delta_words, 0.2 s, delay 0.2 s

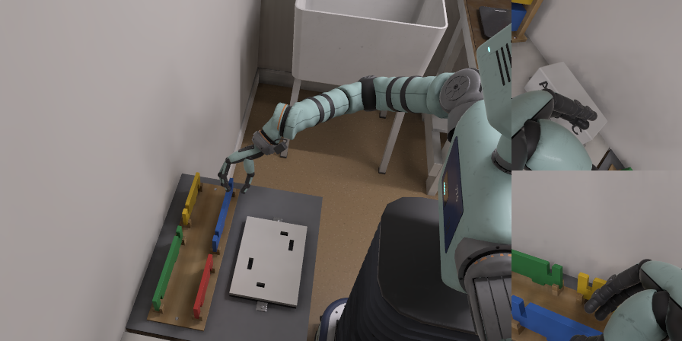R -11 910 705, -10 79 -60, -99 1 17, 25, tips 13 21 104, 18 57 105, 4 60 105. L 24 768 228, -48 15 86, 75 -44 49, 81, tips 13 10 103, 18 -89 104, 3 -89 105. Base. Camera 1032, 3 77 64, 100 -4 0

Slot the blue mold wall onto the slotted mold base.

R left 24 down 26 near 13 cw 1 open 3t500498500i500503500m500500500 L right 0 B500500500
